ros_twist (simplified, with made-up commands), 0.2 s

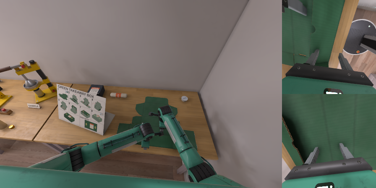R 560 -118 895, 0 -1 -100, 100 -2 0, 71. L 423 -3 918, 7 0 -100, -100 1 -7, 68. Base. Camera 126 7 1733, 67 5 -74, 7 -100 0

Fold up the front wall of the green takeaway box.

right_twist: {linear: {x: 0.000, y: 0.000, z: 0.000}, angular: {x: 0.00, y: 0.00, z: 0.00}}
right_gripper: {position: 0.072}
left_twist: {linear: {x: 0.000, y: 0.000, z: 0.000}, angular: {x: 0.00, y: 0.00, z: 0.00}}
left_gripper: {position: 0.072}
cmd_vel: {linear: {x: 0.000, y: 0.000}, angular: {z: 0.00}}
